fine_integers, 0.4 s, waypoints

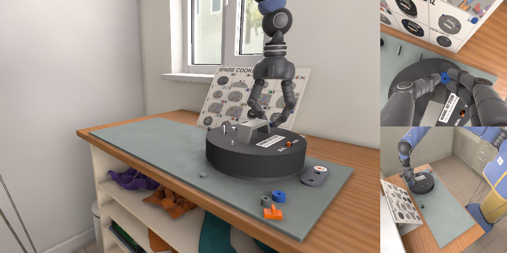R 876 -206 110, 1 -1 -100, 58 -81 2, 13, tips 0 -18 177, 15 18 178, -15 18 178. Base. Camera 362 -701 278, 43 86 -27, 89 -45 -1
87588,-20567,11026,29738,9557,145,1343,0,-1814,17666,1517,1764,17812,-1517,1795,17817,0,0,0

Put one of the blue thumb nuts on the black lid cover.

87615,-20533,10546,29748,9557,148,25,0,-1266,17456,1517,1362,17696,-1517,1303,17644,6,9,0
